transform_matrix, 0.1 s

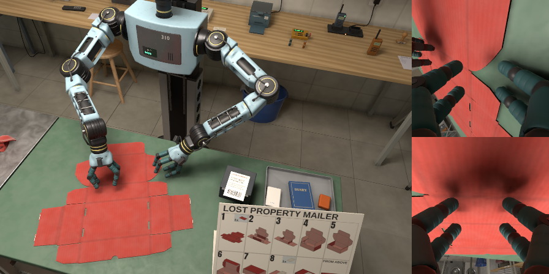R 615 -15 855, 35 22 -91, -51 86 1, 50, tips 18 -33 131, 19 33 131, -19 33 131, -19 -33 131. L 485 160 855, 43 -57 -70, -36 60 -71, 40, tips 19 28 131, 19 -28 131, -19 -28 131, -19 28 131. Base. Camera 1155 529 1882, -65 -19 -74, -33 94 5
right matrix: -0.782 -0.514 0.351 0.615 -0.467 0.858 0.216 -0.015 -0.412 0.005 -0.911 0.855; gripper: 0.050; thumb: 0.018 -0.033 0.131; index: 0.019 0.033 0.131; middle: -0.019 0.033 0.131; ring: -0.019 -0.033 0.131
left matrix: -0.825 -0.362 0.434 0.485 -0.563 0.603 -0.565 0.160 -0.057 -0.710 -0.702 0.855; gripper: 0.040; thumb: 0.019 0.028 0.131; index: 0.019 -0.028 0.131; middle: -0.019 -0.028 0.131; ring: -0.019 0.028 0.131
base: 0.000 0.000 0.000

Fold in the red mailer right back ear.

right matrix: -0.780 -0.513 0.358 0.615 -0.466 0.858 0.215 -0.015 -0.417 0.001 -0.909 0.837; thumb: 0.018 -0.034 0.131; index: 0.019 0.034 0.131; ring: -0.019 -0.034 0.131
left matrix: -0.825 -0.362 0.434 0.485 -0.562 0.603 -0.565 0.160 -0.057 -0.710 -0.701 0.855
